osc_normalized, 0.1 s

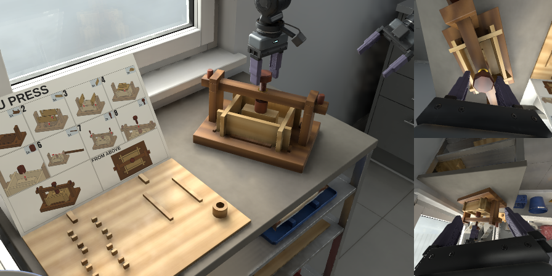R 308 -234 199, 14 74 -66, -95 -9 -29, 94. L 369 106 203, 0 0 -100, -14 99 0, 56. Base. Camera -453 725 756, 70 -38 -60, -47 -88 2

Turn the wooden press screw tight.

[0.000, 0.000, 0.000, 0.000, 0.000, 0.000, -1.00, 0.000, 0.000, 0.000, 0.000, 0.000, 0.000, -0.03, 0.000, 0.000, 0.000]
